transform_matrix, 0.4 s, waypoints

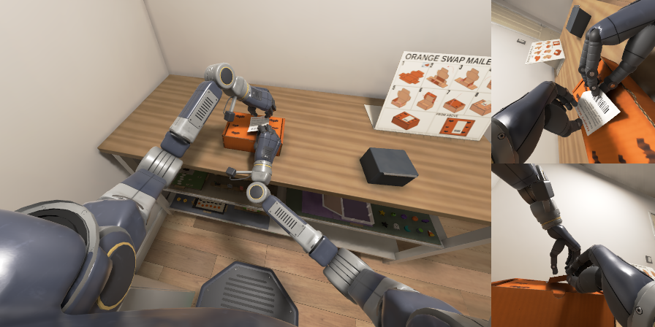R 591 61 100, 93 27 -25, 33 -30 89, 0, tips 15 42 124, 21 52 125, 4 51 126, -12 46 121, -28 49 109. L 669 70 111, 47 -1 -88, -10 99 -6, 26, tips 15 -26 124, 21 -67 125, 4 -68 125, -13 -68 121, -28 -70 109. Base. Head 12 53. Camera 107 16 540, 59 12 -80, 20 -98 0
right matrix: -0.164 0.330 0.930 0.591 0.915 -0.302 0.268 0.061 0.369 0.894 -0.252 0.100; gripper: 0.000; thumb: 0.015 0.042 0.124; index: 0.021 0.052 0.125; middle: 0.004 0.051 0.126; ring: -0.012 0.046 0.121; little: -0.028 0.049 0.109
left matrix: -0.876 -0.102 0.471 0.669 -0.121 0.993 -0.009 0.070 -0.467 -0.065 -0.882 0.111; gripper: 0.026; thumb: 0.015 -0.026 0.124; index: 0.021 -0.067 0.125; middle: 0.004 -0.068 0.125; ring: -0.013 -0.068 0.121; little: -0.028 -0.070 0.109
base: 0.000 0.000 0.000
head: 0.202 0.921

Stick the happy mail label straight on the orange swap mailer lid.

right matrix: -0.164 0.331 0.929 0.591 0.915 -0.302 0.269 0.061 0.369 0.894 -0.254 0.100; thumb: 0.016 0.049 0.121; index: 0.021 0.051 0.124; middle: 0.004 0.054 0.126; ring: -0.012 0.049 0.121; little: -0.028 0.051 0.109
left thumb: 0.014 -0.026 0.124; index: 0.021 -0.068 0.125
